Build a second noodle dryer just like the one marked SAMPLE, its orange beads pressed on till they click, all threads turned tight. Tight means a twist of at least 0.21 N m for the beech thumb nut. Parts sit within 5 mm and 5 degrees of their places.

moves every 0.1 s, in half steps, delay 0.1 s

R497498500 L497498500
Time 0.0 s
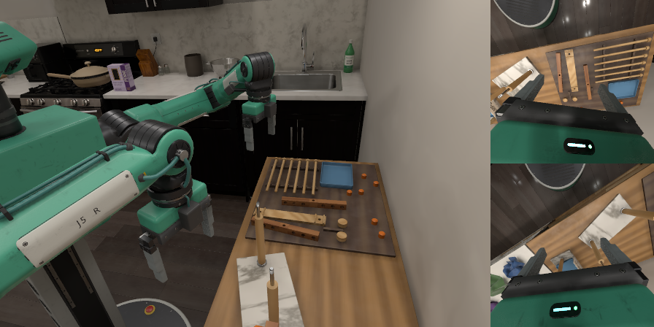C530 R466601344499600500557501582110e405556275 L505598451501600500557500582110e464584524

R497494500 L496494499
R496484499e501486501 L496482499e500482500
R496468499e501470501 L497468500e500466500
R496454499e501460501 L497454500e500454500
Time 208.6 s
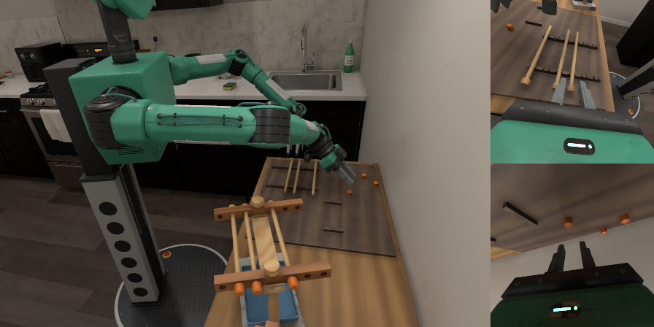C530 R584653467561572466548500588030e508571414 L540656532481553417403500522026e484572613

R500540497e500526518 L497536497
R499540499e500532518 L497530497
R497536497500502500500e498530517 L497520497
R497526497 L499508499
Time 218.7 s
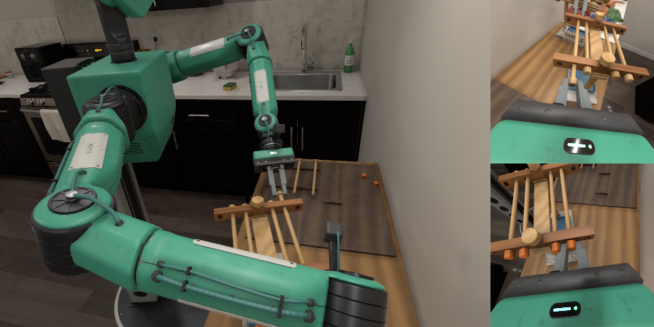C530 R520619340493570571600500510017e436566329 L516617408508552415400500491017e502540533

L498498493
hold
hold
hold
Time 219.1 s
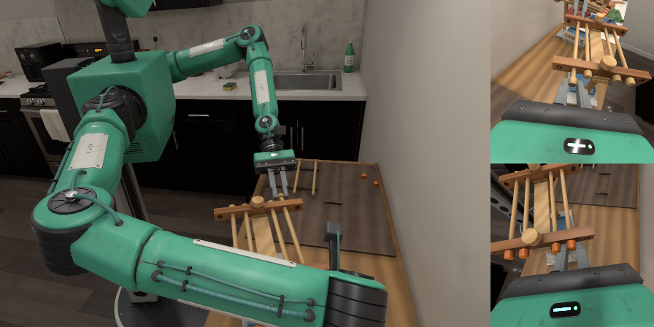C530 R520619340493570571600500510017e436566329 L516617406508552415400500490017e502541532

hold
L498498496
L499498489
L499498483
L499498483
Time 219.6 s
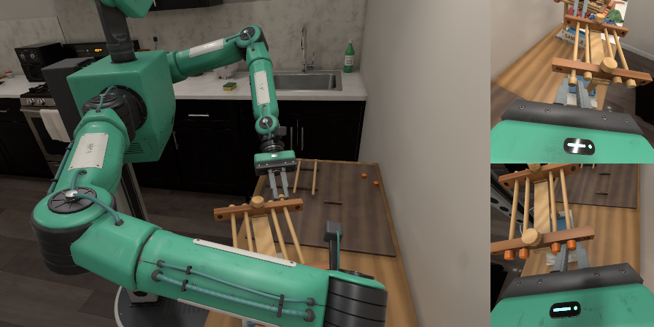C530 R520619340493571571600500510017e436566329 L517617404508552415400500491017e502541530

L499498486
L498498490
L498498496500500500500
hold
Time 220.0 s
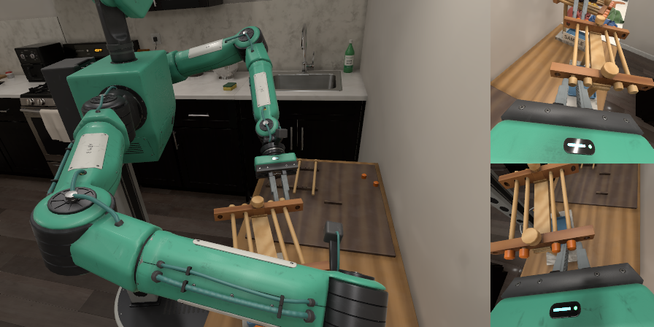C530 R520619340493570571600500510017e436566329 L517617401508552415400500490017e501541527

hold
hold
R498498506 L497498497
R498498509 L498498493
R496496510 L500496492
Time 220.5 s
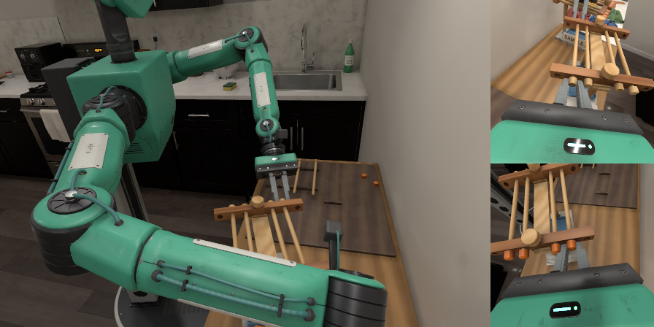C530 R520619340493571570600500510017e436566329 L517617401508552415400500490017e501541526

R497496513 L499496489
R497498516 L497498489500500500500
R497498519 L497498489
hold
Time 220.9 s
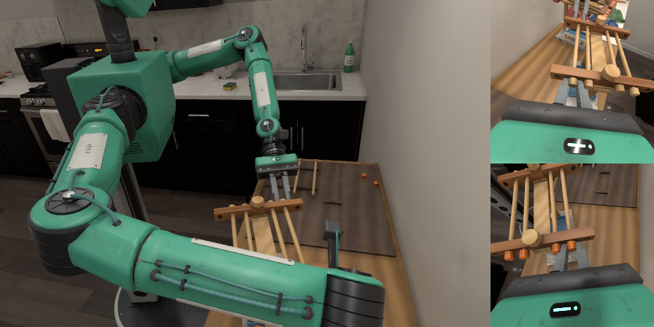C530 R520619341493571570600500509017e435566328 L517617400508553416400499490017e500540525

R498496514
R499498507 L497498497
R500498503 L496498502
R499498499 L496498507
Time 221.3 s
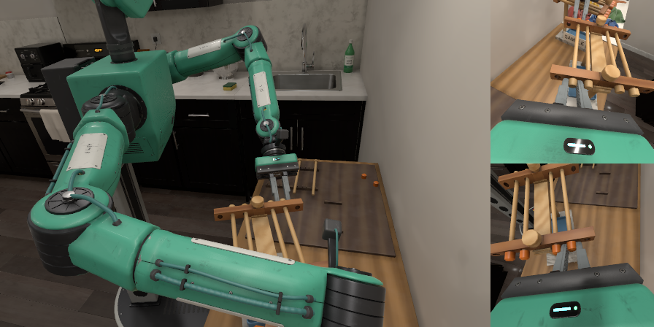C530 R520619341493571570600500510017e436566329 L517617400508553416401500490017e500540525

R498498493 L496498510
L496498510
hold
hold
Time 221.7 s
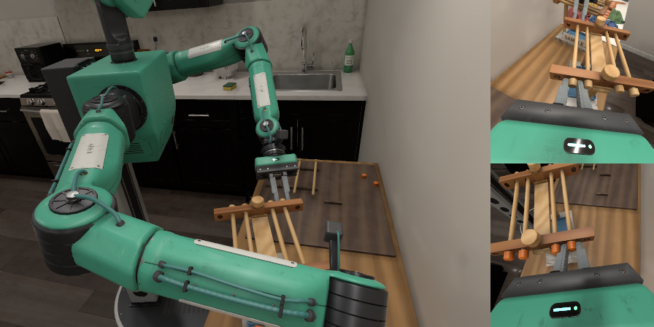C530 R520619341493570571599500510017e436566329 L517617400508552415400500490017e501541525

R497496497 L496498507
R497496500499500499510 L496498504500500500510
R497496500500500500506 L497496503500500500506
R499498501500500500500 L497496503
R497498503
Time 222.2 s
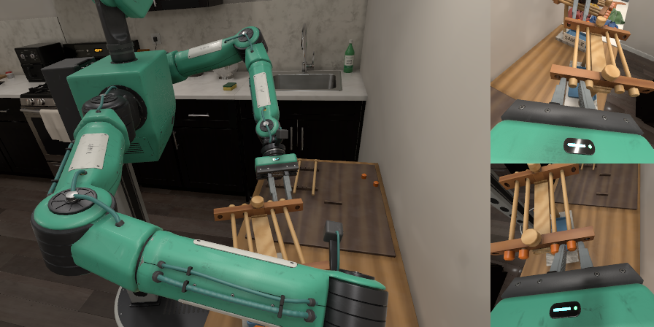C530 R520619341493570571599500510023e436566329 L517617400508552415400499490023e501541525

R496496502 L496498504
R498486496 L497494513
R499476489 L497488524
R501462487 L500488543500502500500
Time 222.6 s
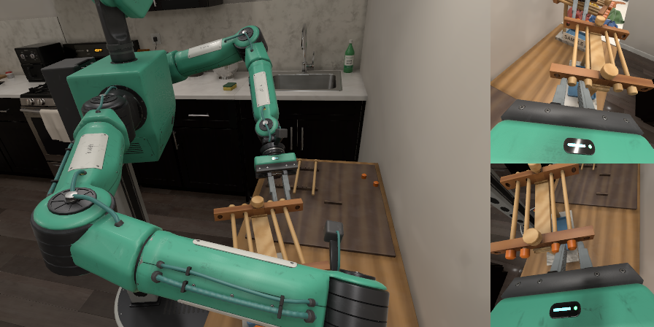C530 R520617339493570571599500510023e436566329 L517616402508552415400500490023e501540528

R502450489499498499500 L503494559500502500507
R510448506494494498500 L510504579500504500500
R517454529490490496507 L517514593500506500500
R530470556481484494500 L522526605500508500500
